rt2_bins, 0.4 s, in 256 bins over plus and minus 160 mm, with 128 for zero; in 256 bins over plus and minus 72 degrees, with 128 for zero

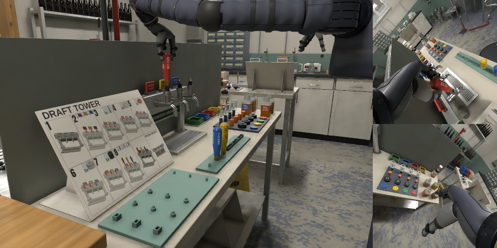R 420 -380 1226, 0 0 -100, 100 0 0, 96, tips 15 -12 123, 21 106 124, 4 106 125, -13 107 122, -28 104 102. L 618 387 1200, 0 -1 -100, -12 99 -1, 25, tips 16 -26 124, 24 -67 125, 6 -66 125, -10 -43 55, -22 -42 51. Base. Camera -282 1060 1233, 73 -63 -26, -65 -76 0

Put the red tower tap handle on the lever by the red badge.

0 128 127 128 128 128 128 0 128 128 128 128 128 128 128 128 128 128 128 128 128 128 128 128 127 128 128 128 156 164 128 136 129 129 121 129 128 122 129 128 128 128 128 128 128 128 128 128
